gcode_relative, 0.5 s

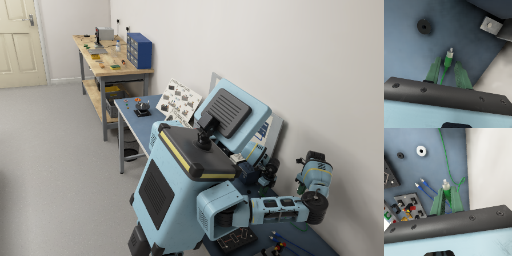R 570 -209 224, 0 -1 -100, 100 4 0, 13. L 561 -1 29, 1 2 -100, 99 13 1, 30. Base. Camera -506 -792 1156, 46 72 -52, 87 -47 12

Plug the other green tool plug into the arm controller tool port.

T1 G91 G1 X0.0 Y0.0 Z0.0 A0.0 B0.0 C0.0 S0.3
T2 G91 G1 X-0.1 Y0.1 Z-17.3
